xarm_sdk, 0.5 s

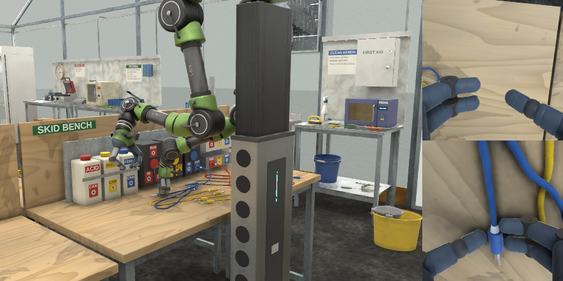R 418 29 2, 1 16 -99, -89 45 7, 15, tips 0 -15 129, 12 15 131, -12 19 131. L 260 328 204, -26 0 -97, 0 100 0, 27, tips 0 22 130, 12 -21 131, -12 -21 131. Base. Camera -932 1218 546, 65 -74 -16, -75 -66 0
right.set_servo_cartesian([418.1, 29.4, 1.8, 176.1, 8.2, -117.5])
right.set_gripper_position(103)
right.move_thumb(0.0, -15.3, 128.9)
right.move_index(11.5, 15.0, 131.0)
right.move_middle(-11.5, 19.1, 130.8)
left.set_servo_cartesian([259.6, 327.8, 204.3, -179.8, -15.1, -180.0])
left.set_gripper_position(179)
left.move_thumb(0.0, 22.2, 129.6)
left.move_index(11.5, -21.5, 130.8)
left.move_middle(-11.5, -21.5, 130.8)
base.move(0.0, 0.0, 0.0)

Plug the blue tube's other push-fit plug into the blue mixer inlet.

right.set_servo_cartesian([416.4, 28.0, -3.8, 176.0, 8.0, -117.5])
right.set_gripper_position(0)
right.move_thumb(0.0, -2.0, 122.6)
right.move_index(11.5, 3.0, 125.9)
right.move_middle(-11.5, 9.2, 126.8)
left.set_servo_cartesian([259.8, 327.8, 204.1, -179.9, -15.1, -180.0])
left.set_gripper_position(182)
left.move_thumb(0.0, 22.5, 129.7)
left.move_index(11.5, -21.8, 131.0)
left.move_middle(-11.5, -21.8, 131.0)
base.move(0.1, 0.0, 0.0)
